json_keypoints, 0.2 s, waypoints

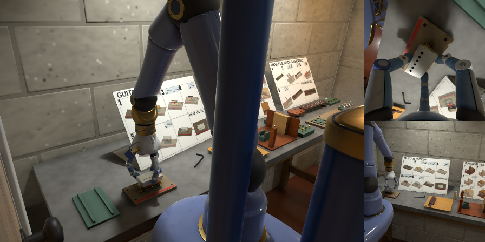R 370 67 53, -3 0 -100, 100 7 -3, 49, tips 0 -36 147, 26 17 145, -26 16 145. Base. Camera -266 368 529, 77 -52 -38, -55 -83 2
{"arm": {"points": [374.2, 66.3, 173.1, 336.0, 64.5, 54.3, 404.7, 69.1, 52.1], "thumb": [0.0, -35.9, 146.8], "index": [26.1, 16.8, 145.1], "middle": [-25.7, 15.9, 145.5]}, "base": [0.0, 0.0, 0.000]}

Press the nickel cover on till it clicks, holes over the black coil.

{"arm": {"points": [373.8, 66.2, 174.4, 343.1, 64.9, 55.3, 396.6, 68.4, 53.6], "thumb": [0.0, -25.1, 144.1], "index": [23.3, 8.8, 143.6], "middle": [-26.3, 9.6, 144.9]}, "base": [0.1, -0.1, 0.000]}
